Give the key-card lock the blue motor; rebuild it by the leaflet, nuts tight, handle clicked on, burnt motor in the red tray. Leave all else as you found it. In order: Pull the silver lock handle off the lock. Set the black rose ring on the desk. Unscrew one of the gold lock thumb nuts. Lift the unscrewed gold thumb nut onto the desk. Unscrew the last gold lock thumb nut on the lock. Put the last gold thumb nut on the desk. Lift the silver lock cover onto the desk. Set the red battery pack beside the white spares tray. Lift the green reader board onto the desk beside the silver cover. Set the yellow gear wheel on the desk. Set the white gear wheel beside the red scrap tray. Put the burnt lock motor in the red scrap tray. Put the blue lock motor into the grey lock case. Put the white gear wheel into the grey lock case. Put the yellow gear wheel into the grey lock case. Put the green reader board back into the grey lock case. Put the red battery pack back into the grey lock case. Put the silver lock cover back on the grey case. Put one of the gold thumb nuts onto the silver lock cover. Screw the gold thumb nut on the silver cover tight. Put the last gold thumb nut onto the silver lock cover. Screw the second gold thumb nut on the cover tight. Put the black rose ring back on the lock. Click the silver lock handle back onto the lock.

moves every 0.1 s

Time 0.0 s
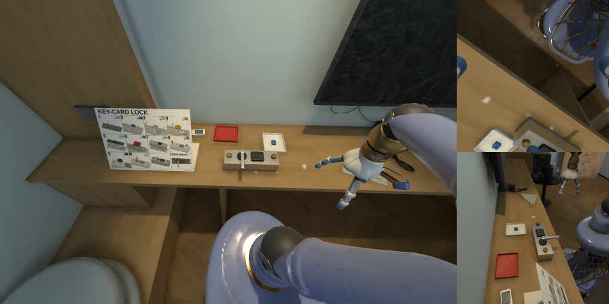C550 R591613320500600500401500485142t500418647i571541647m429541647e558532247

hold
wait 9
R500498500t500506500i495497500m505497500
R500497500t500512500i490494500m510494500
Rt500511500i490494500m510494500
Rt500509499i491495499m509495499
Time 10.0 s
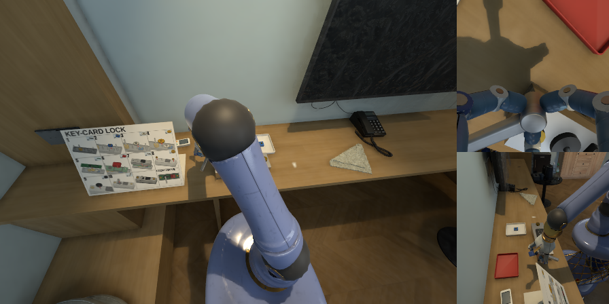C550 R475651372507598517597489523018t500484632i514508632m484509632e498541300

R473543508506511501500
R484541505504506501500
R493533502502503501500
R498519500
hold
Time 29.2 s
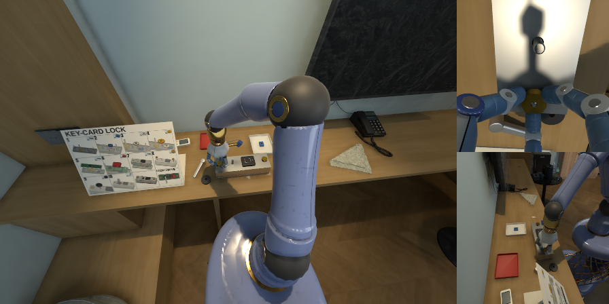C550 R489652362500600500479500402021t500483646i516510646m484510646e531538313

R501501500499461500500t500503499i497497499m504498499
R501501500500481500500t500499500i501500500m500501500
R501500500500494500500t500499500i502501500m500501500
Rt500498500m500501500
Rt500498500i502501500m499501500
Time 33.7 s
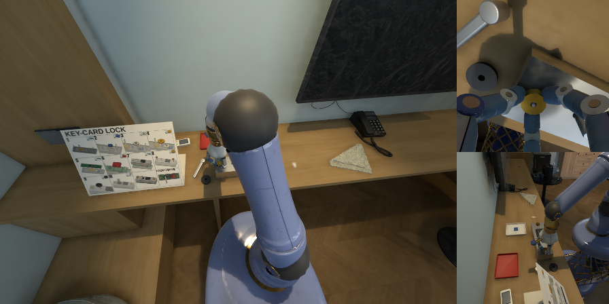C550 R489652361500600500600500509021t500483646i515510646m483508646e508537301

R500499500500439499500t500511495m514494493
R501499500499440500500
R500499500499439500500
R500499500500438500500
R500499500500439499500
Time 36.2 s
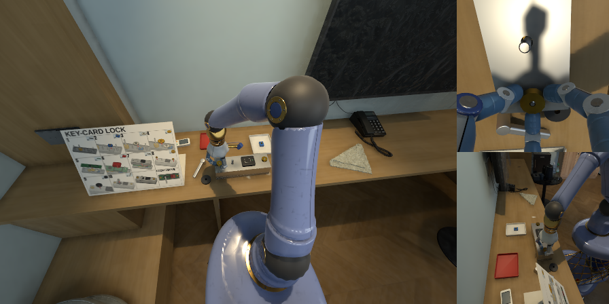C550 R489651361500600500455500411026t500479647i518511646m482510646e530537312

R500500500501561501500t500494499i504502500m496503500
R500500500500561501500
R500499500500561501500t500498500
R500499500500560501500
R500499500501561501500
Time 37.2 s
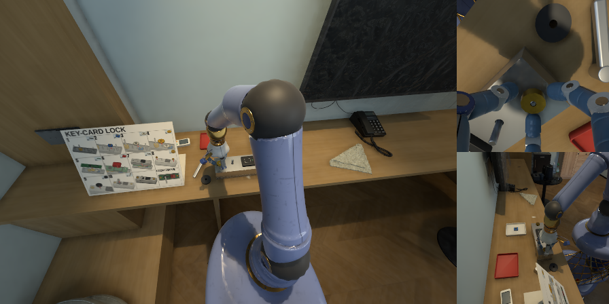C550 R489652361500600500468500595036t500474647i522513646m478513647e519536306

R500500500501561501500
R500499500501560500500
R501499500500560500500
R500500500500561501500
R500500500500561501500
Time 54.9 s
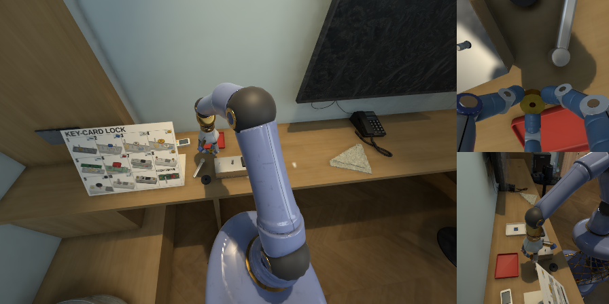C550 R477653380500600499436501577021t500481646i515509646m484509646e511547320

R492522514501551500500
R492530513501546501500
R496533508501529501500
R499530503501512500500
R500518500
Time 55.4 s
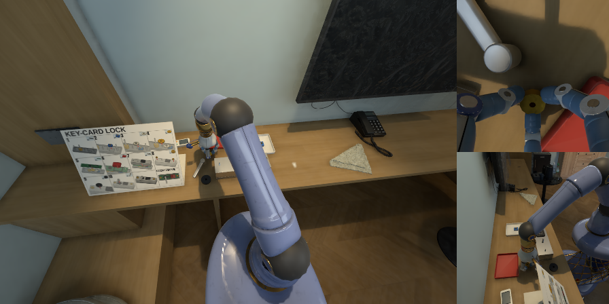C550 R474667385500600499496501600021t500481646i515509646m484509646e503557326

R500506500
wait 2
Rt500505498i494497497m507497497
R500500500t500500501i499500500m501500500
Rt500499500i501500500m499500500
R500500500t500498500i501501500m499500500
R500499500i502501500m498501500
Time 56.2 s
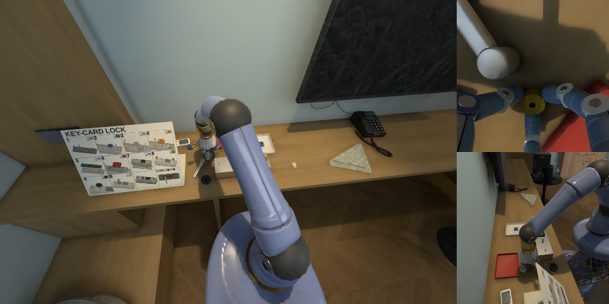C550 R474669385500600500496500600025t500479646i517510646m482510646e502557326

R501496500t500501500i499500500m501500500
R502486499500502500500t500496500i504502500m497502500
R506475498500506500500t500495500m496502500
R516468495500518500500i505502500m496502500
R526466493500531500500
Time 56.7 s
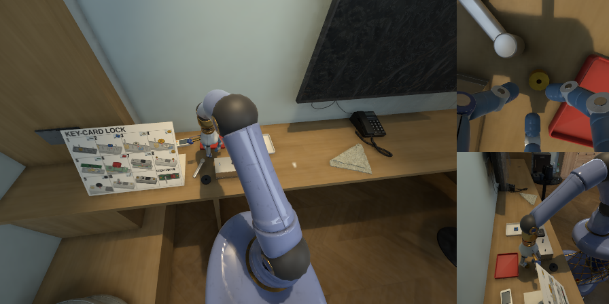C550 R479658384500600500514500599034t500474647i521512646m478512647e505552322

R535471491500541500500m499501500
R539480490500546500500
R541486489500549500500
R541489489499549500500
R541490489499549500500
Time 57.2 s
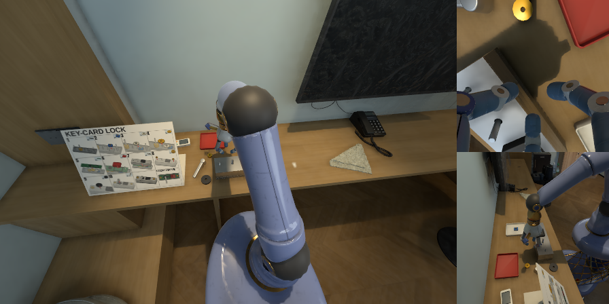C550 R497649380500600500579500562036t500474646i522513646m478513647e511542312

R541490489500549500500
R541490489500548500500
R541490490500548500500
R541490490499549500500
R540490489499549500500
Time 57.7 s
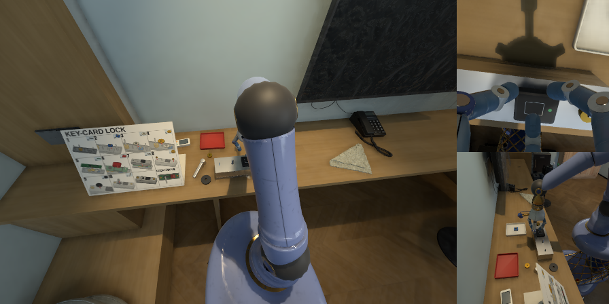C550 R519644375499600500597501476036t500474646i522513646m478513647e516537306

R541491489499549499500
R540492489500547499500
R536497491500543499500
R531504492499537499500
R520512495499525499500
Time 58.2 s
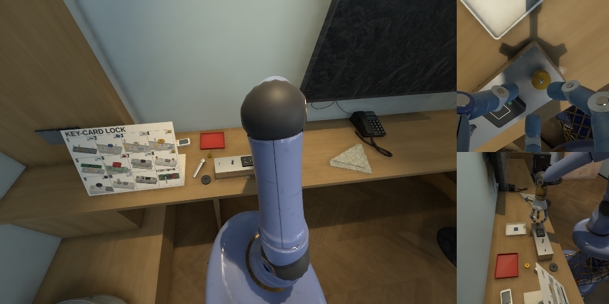C550 R540642370500600500544500410036t500474646i522513646m478513647e519535304

R511517497500513499500e493507511
R504512499500505500500
hold
hold
hold
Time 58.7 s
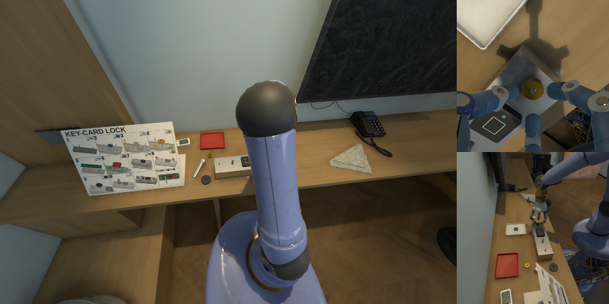C550 R542646370500600500537500407036t500474646i522513646m478513647e517537307

R500506500
R501512500501500499500
R501514501
R500512500
R500507500
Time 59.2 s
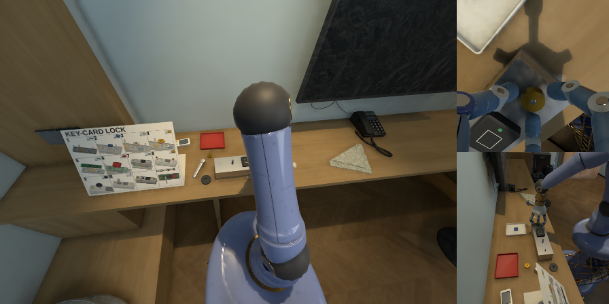C550 R542651370501600500537500407036t500474646i522513646m478513647e516539310

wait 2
Rt500503500i498499500m502499500
Rt500505500i496498500m504498500
Rt500505500m504498500
Rt500505500i496498500m504497500
Rt500505500i496498500m504497500
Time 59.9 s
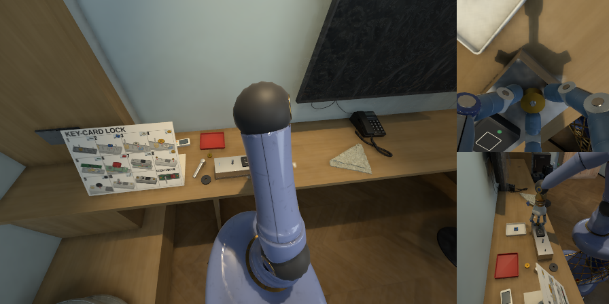C550 R542652370501600500537500407026t500480647i519511646m482511647e516539310

Rt500505500i496498500m504497500
Rt500499500i496498500m500500499
Rt500504498i496498498m505497497
Rt500508496i492495495m510494495
Rt500509496i491495495m511494495
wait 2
R500499500499475500500
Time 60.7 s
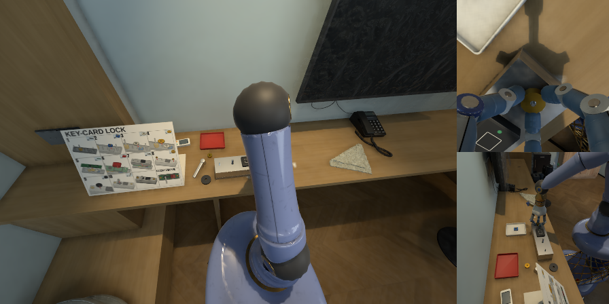C550 R542652370501600500537500407021t500482646i516509646m483509646e516539310

R500499500499450500500
R500499500500439501500i491493495
R500499500500439500500t500510496i490492495m512494495
R500499500500439500500i489491494m514493494
R500499499500440500500t500511495i488491493m514493493
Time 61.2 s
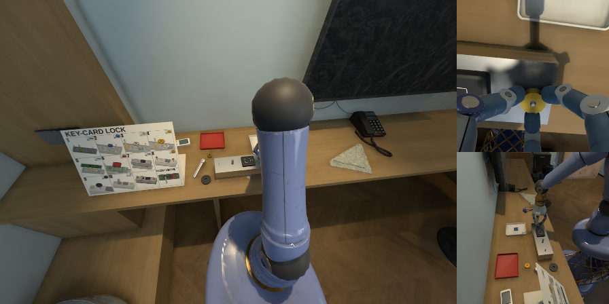C550 R542652370500600500599500483021t500482646i516510646m483509647e524537309

R500499499500439500500
R500499500500439500500m514493493
R500499500500439500500
R500499500500439500500
R500499500499439500500
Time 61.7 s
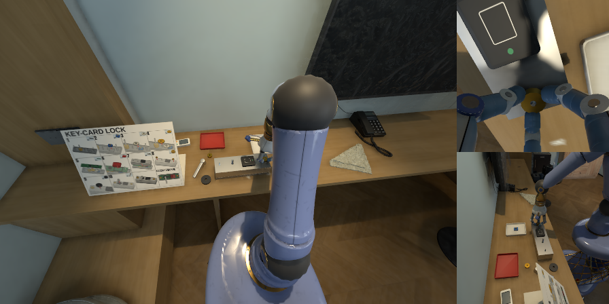C550 R542652370500600500558500581021t500482646i516510646m483509646e531535308

R500499500499438499500
R500499499500439499500
R500499499500439500500
R500499500499439500500
R500499500499439500500
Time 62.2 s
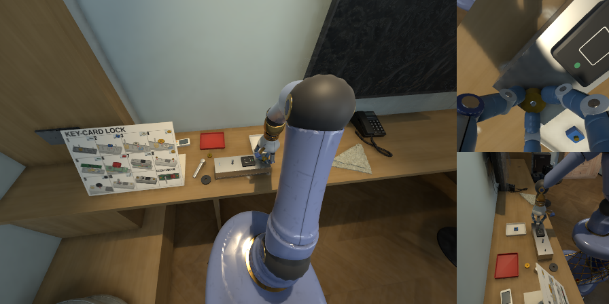C550 R542652370500600500451500587021t500482646i516510646m483509647e537535308

R500499499499439500500
R501499499500439500500
R500499500500439500500
R500499500499439499500
R500499500499439499500
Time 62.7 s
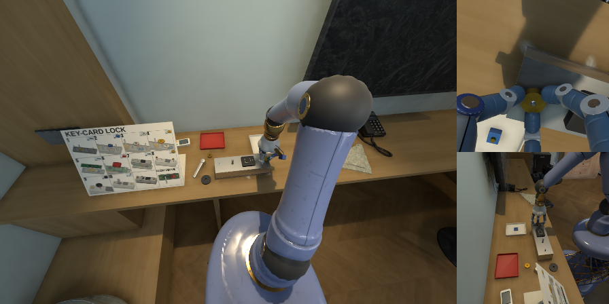C550 R542652370500600500400500495021t500482646i516510646m483509647e543535308

R500499499499439500500i489490493
R500499499500438500500
R500499499500443500500t500508497i492492495m511495495
R500499499500461500500t500503499i497498499m504498499
R500500500500481500500t500500499i500501500m499500500
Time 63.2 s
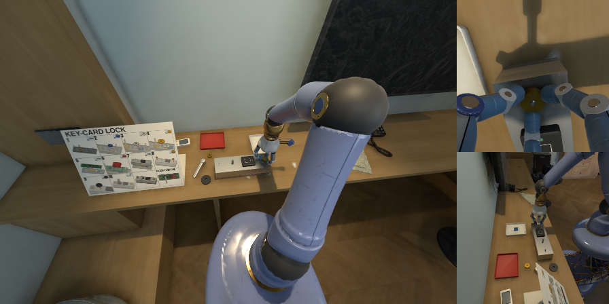C550 R542652370500600500451500413022t500481647i516509646m483509647e548536307

R500500500500494500500t500499500i501501500m499501500
Rt500499500i502501500m499501500
Rt500498500i502501500m499502500
Rt500494500i505502500m496503500
hold
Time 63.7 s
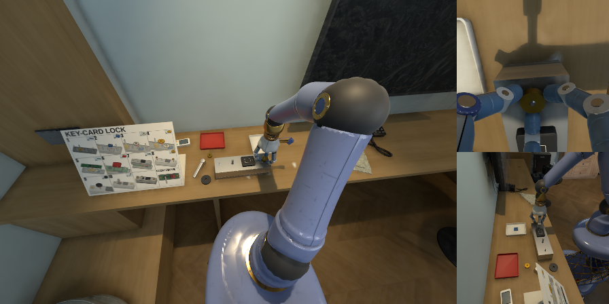C550 R542652370500600500455500411029t500478647i519512646m480511647e548536307

hold
R500500500500525500500
R500500500500550500500
R500500500501561500500i501500500
R500500500501561500500
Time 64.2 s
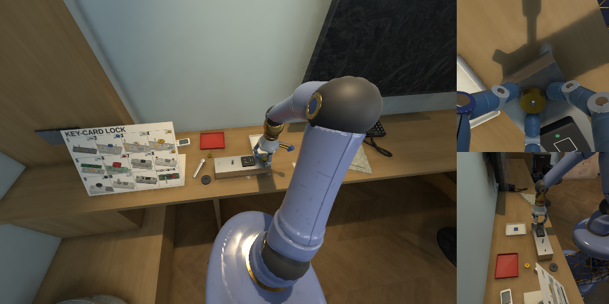C550 R542652370500600500414500449036t500474647i522513646m477512647e545535308

R500499500500561500500
R500499500500561500500
R501500500501560500500
R500500499501561500500
R500500500501561500500
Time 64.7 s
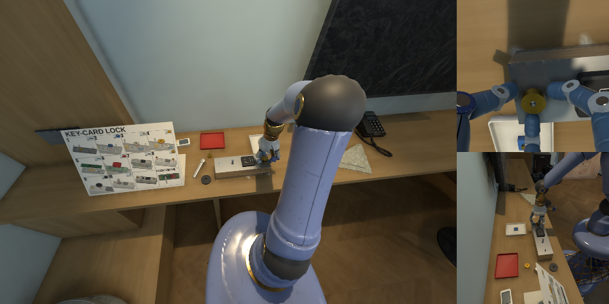C550 R542652370500600500416500555036t500474647i523513646m477512647e539535308

R500500500500562500500
R500500500500562501500
R500500500501561501500
R500500500501561500500
R500500500501561500500
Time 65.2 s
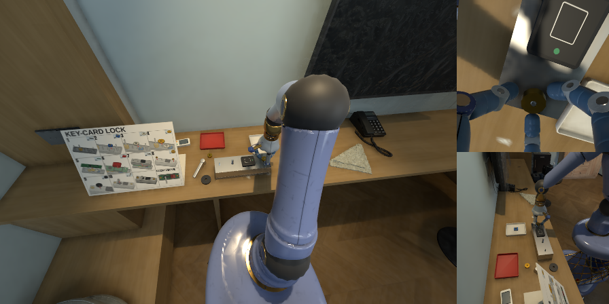C550 R542652370500600500514500599036t500474647i523513646m477512647e534535308

R500499500501560500500
R500499500500561500500e485502501
R500500500500561500500
R500500500501561500500
R501500499501561500500
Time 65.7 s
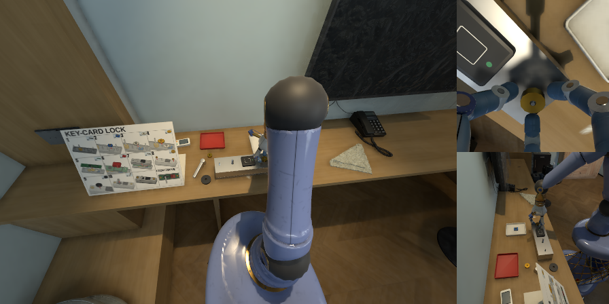C550 R542652370500600500595500531036t500474647i523513646m477512647e527536309

R500500500501560500500
R500500500500560500500
R500500500500561500500t500501500m502500499
R500500500501560500500i499499500
R500500500501558500500t500503500i498499500m503499500
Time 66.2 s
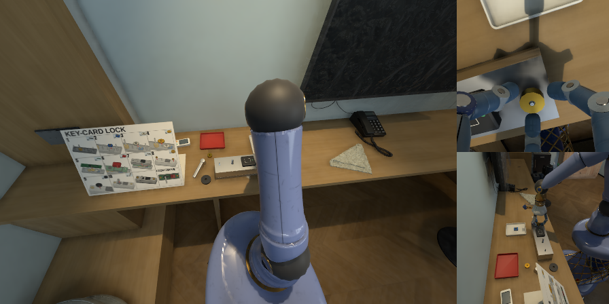C550 R542652370500600500570500429035t500475647i523513646m478512646e520538310

R500500500500541500500t500505500i496498500m504498500
R500500500500520500500t500506500i496498500m504498500
R500500500500507500500t500506500i496498500m504497500
Rt500506500i496498500m504497500
Rt500500499i496498500m504497500
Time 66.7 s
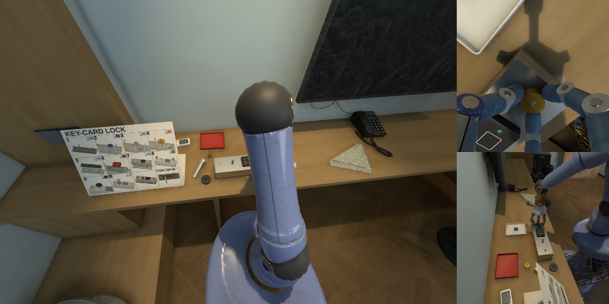C550 R542652370500600500537500407024t500481647i518510647m483510647e517539310

Rt500503499i499500500m502499500
R500500499500496500500t500507497i494497497m506496497
R500500500500475500500t500512495i490494494m511493493
R500500500500452500500t500514494i487492493m514491492
R500500500500441500500
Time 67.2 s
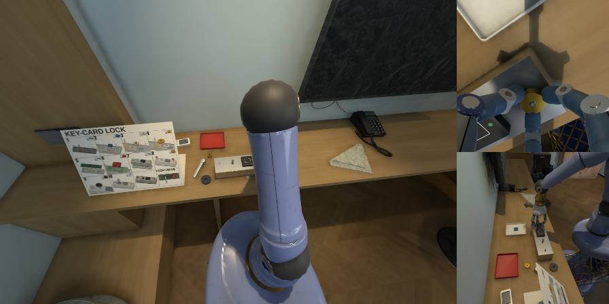C550 R542652370500600500567500426021t500482647i516510646m484509646e520538310

R500499499500440500500i489491494m513492493
R500499499500440500500t500512495
R500499499500440500500
R500499500500438499500
R500499500500439499500
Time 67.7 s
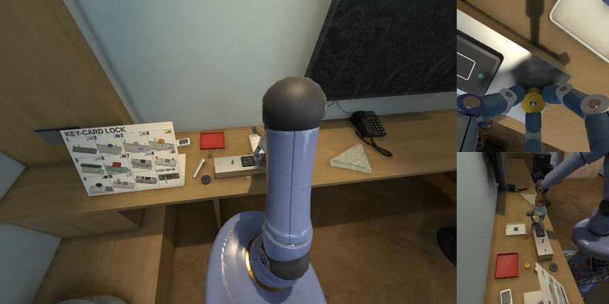C550 R542652370500600500596500528020t500482647i516510646m485509646e527536309

R500499499499439500500
R500499499499440500500
R500499499499440500500i488490493
R500499499500440500500
R500499499500438500500
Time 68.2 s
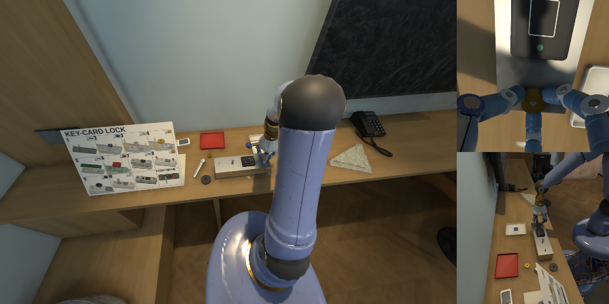C550 R542652370500600500517500599020t500483647i516510646m485510646e534535308

R500499499499439499500
R500499499499439499500
R500499499499439500500i489489493
R500499499499439500500
R500500499499439499500
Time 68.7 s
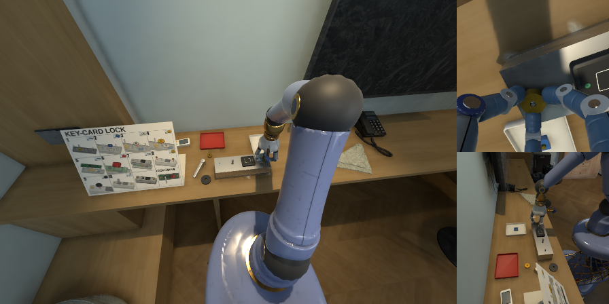C550 R542652370500600500419500558020t500483647i515510646m484510647e539535307

R500499499499438499500
R500499499499439500500
R500500499499439500500
R500500499499439500500i490489493m514492492
R500500499499439500500
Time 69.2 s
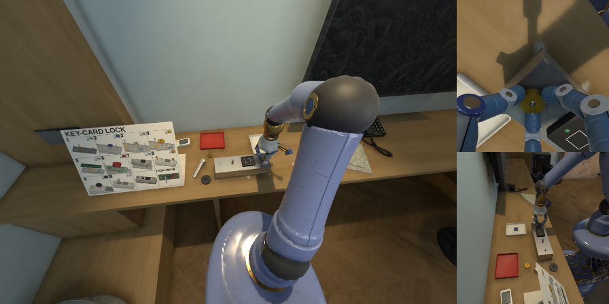C550 R542652370500600500413500451020t500482647i515510646m484509646e545535307

R500500500499443500500t500509496i493492496m511494495
R500500499500461500500t500503499i497497499m503498499
R500500499500486500500t500499500i500501500m499500500
R500500499500519500500i501501500m499501500
R500500500500545500500t500499500i502501500m499501500
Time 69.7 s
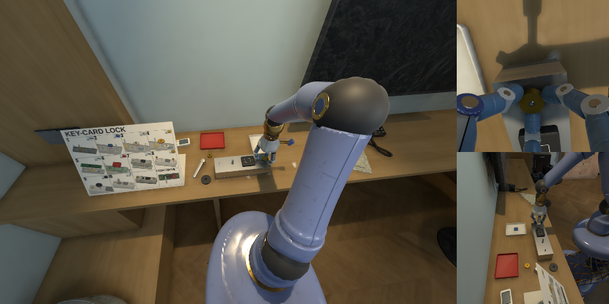C550 R542652370500600500443500418024t500480648i516510646m483510647e547536307

R500500500501559500500t500499500i502501500m498501500
R500500500501561500500t500494499i505503500m495502500
R500500500501561501500t500494499
R500500500501561501500t500496499i504501500
R500499500500561500500
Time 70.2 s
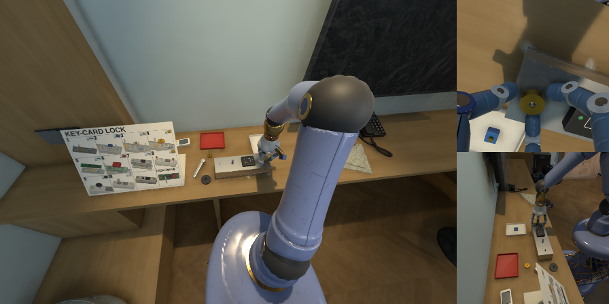C550 R542652370500600500400500503035t500474647i521513646m478512647e542535307

R500499500500561500500
R500500500501560501500t500501500
R501500500501561501500
R500500500500561500500e486501502
R500500500500561500500
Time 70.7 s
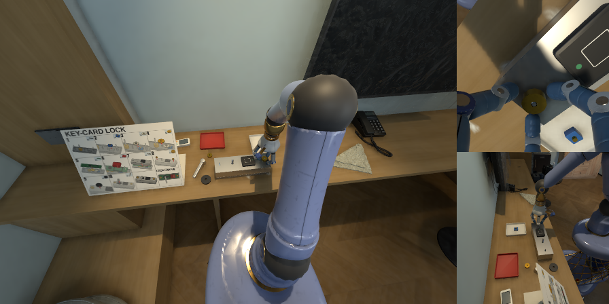C550 R542652370500600500470500595036t500474647i522513646m477513647e536535308

R500500500501560500500
R501500500501560500500
R500500500500561501500
R500499500500561501500
R500499500501561500500
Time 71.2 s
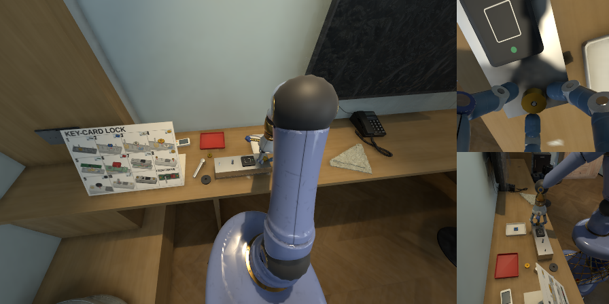C550 R542652370500600499572501570036t500474647i522513646m477513647e530536308

R500500500501561500500
R500501500500561500500
R500500500500560500500
R500500500500561500500
R500500499500560500500t500501500i499500500m501499500e482504503
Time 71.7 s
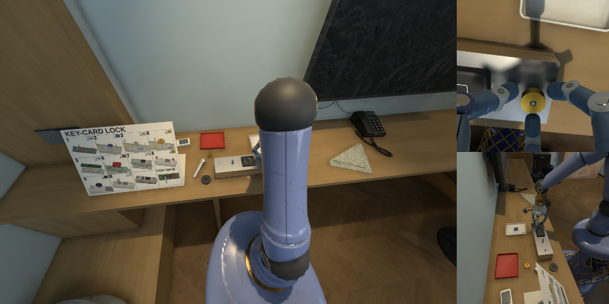C550 R542652370500600500594500465036t500474647i522513646m477513647e523537309

R500500500500560500500t500503499i496498499m505497498
R500500500501558500500t500502500i499500500m503499500
R500500500501539500500t500504500i497498500m504498500
R500500500500520500500t500504501i497498501m503498501
R500500500t500504500m504498500
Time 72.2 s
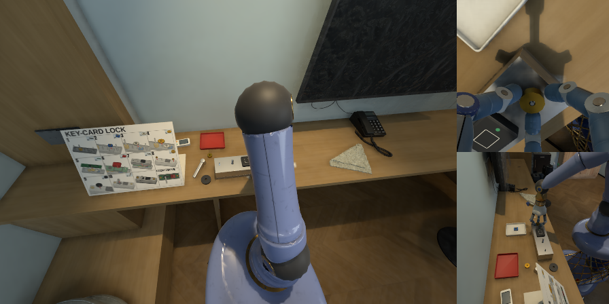C550 R542652370500600500540500409028t500478646i520511646m481511647e516539310

R500500500500502500500t500505500i496498500m505497500
Rt500500499i495497500m505497500
Rt500503498i496498498m503498498
R501500500500495500500t500507497i492495496m508495495
R500500500499475499500t500512495i487493492m513493492
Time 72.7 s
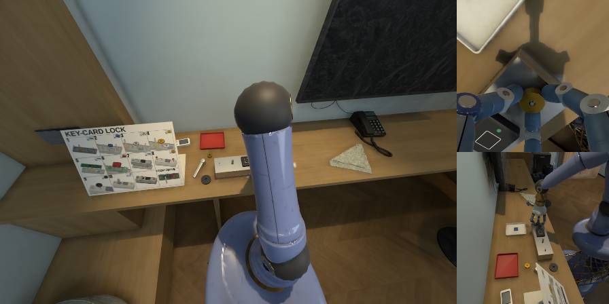C550 R543652370500600500539500408022t500480646i517510647m484509647e517539310

R500499500499453499500t500512495i487492493m514493492
R501499499500442500500
R501499499500439500500
R501499499500439500500m513493493
R501499500499439500500
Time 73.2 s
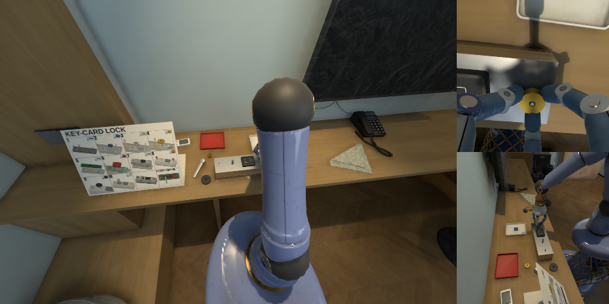C550 R543652370500600500599500484021t500481646i516509646m485508646e524537309

R501499500499439500500
R501499500499440500500
R501499499500440500500
R501499499500438500500
R501499499499439500500
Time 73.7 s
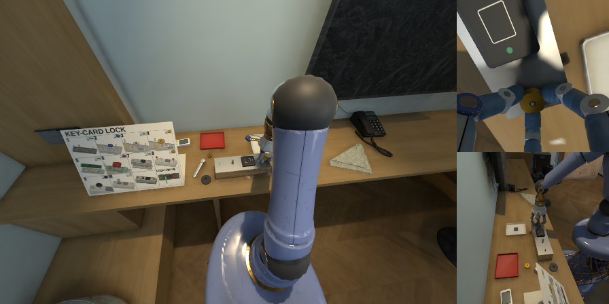C550 R543652370500600500557500582021t500481646i517510646m485509646e531535308

R501499500499440500500
R501499500499439500500
R501499500499439499500
R501499500500439499500
R501499500500440500500
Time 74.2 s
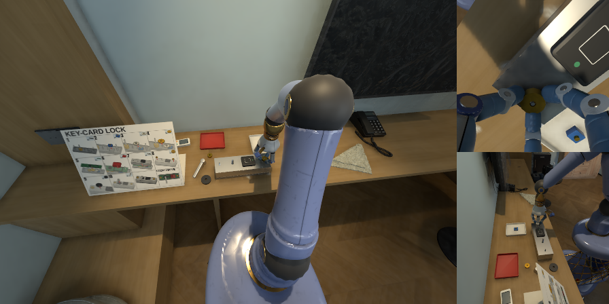C550 R542652370501600500452500588021t500481646i517510646m485509646e537535308

R501499500499439500500
R500499500499439500500
R500499500499438499500
R500499500499439499500i487491493m513492493
R500499500499438500500
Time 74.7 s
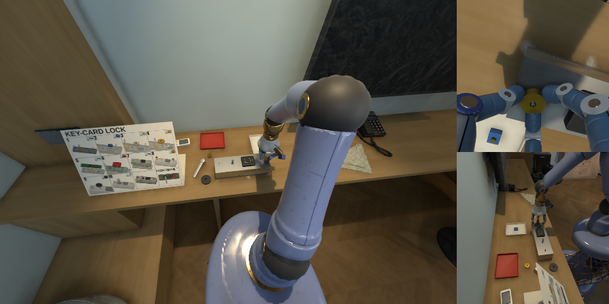C550 R542652370501600500400501495021t500482646i516510646m485509646e543535308

R500499500499438500500
R500499500499439500500
R500499499499443500500t500508497i490493495m510494495
R500499499500462500500t500503499i497498498m503498498
Rt500499500i501500500m500501500
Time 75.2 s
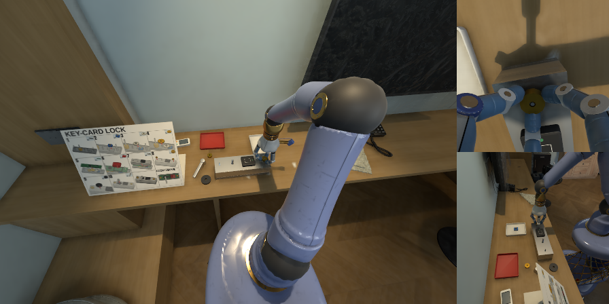C550 R542652370500600499447500416021t500481646i516510646m484509646e548536307

R501499500501518500500i501501500m499501500
R501499500501546500500t500499500i502501500m499501500
R500500500501559500500t500498500i502501500m499501500
R500500500501562501500t500495500i504502500m495502499
R501500500501561501500t500495500i504502500
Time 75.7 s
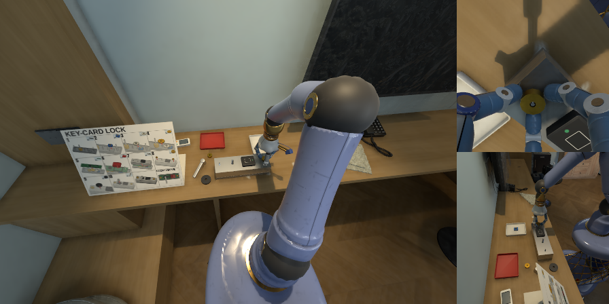C550 R542652370500600500404500470029t500477647i519512647m481511647e544535307

R501499500500560500500t500497500m496502500
R500499500500561500500
R499500500501560500500
R500500500501561500500
R500500500501561501500
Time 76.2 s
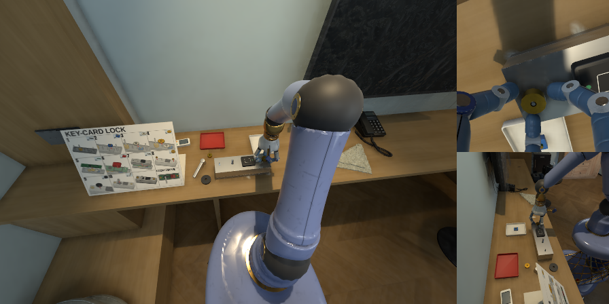C550 R542651370501600500431500572036t500475647i522513647m478513646e539535308

R500500500501562501500
R500500500500561500500
R500500500500561500500
R500500500501561500500
R500499500501560500500e486501501
